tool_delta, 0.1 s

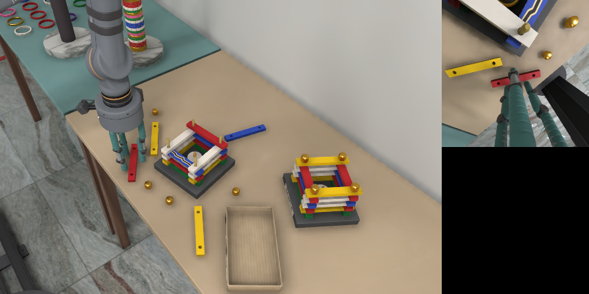R -205 738 647, 0 100 1, 57 0 -82, 43. Camera 760, 3 73 68, 100 -4 0

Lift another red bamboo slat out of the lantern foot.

R503502468500500491500
